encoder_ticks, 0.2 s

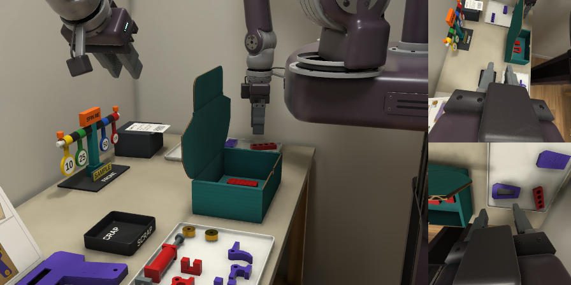R joints 28 37 33 120 -2 -10 -43, 279 -304 932, 1 0 -100, 30 -95 0, 57. L joints 23 30 7 112 -132 -64 31, 402 172 1154, 0 -73 -68, -100 0 0, 27. Torso joints 856. Base. Camera 25 865 1276, 29 -90 -31, -95 -31 0
2368,2464,2428,3410,2020,1932,1557,57,2313,2393,2126,3323,549,1316,2406,27,856,0,0,2048

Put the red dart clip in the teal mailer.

2468,2484,2407,3351,2035,1991,1380,61,2313,2394,2126,3322,549,1317,2406,27,856,0,0,2048
